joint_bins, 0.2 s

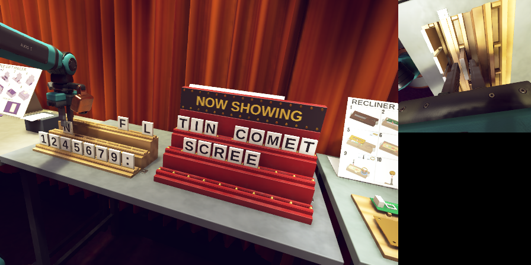R joints -3 -12 117 0 75 105, 520 26 107, 0 0 -100, 98 -21 0, 20. Camera -261 -570 400, 94 9 -32, 12 -99 9

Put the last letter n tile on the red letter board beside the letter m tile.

128 128 128 128 128 128 46
